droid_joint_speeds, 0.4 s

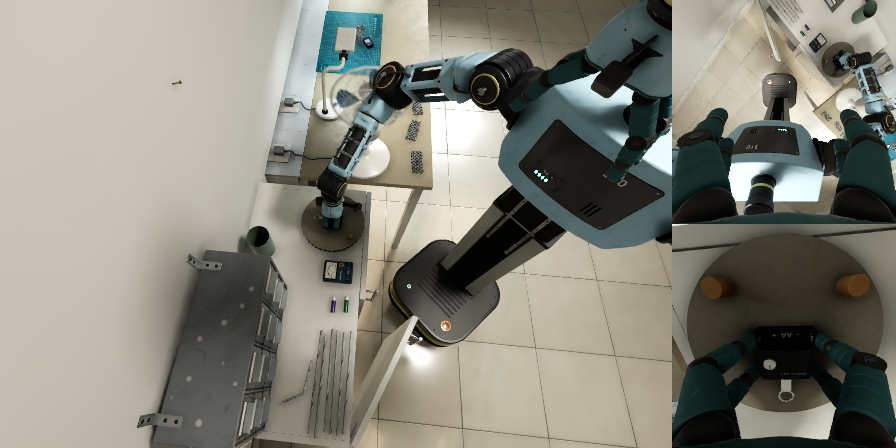R joints 6 59 -39 84 58 -59 -25, 364 -420 833, 1 0 -100, 76 65 1, 55, tips 19 -34 131, 19 37 131, -19 35 131, -19 -31 131. L joints 155 -3 -94 58 -28 115 -17, 281 -56 1550, 0 0 -100, 0 -100 0, 112, tips 19 66 131, 19 -66 131, -19 -66 131, -19 66 131. Torso joints 885. Camera 667 -27 1856, -26 -33 -91, -77 64 -1

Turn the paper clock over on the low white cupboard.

[-0.24, 0.01, 0.22, 0.19, -0.11, -0.05, 1.43, 0.64, 0.000, 0.000, 0.000, 0.000, 0.000, 0.000, 0.000, 0.000, 0.000, 0.000, 0.000, 0.000, 0.00, 0.00, 0.00, 0.00, 0.00, 0.00, 0.00, 0.00, 0.000, 0.000, 0.000, 0.000, 0.000, 0.000, 0.000, 0.000, 0.000, 0.000, 0.000, 0.000, 0.000]
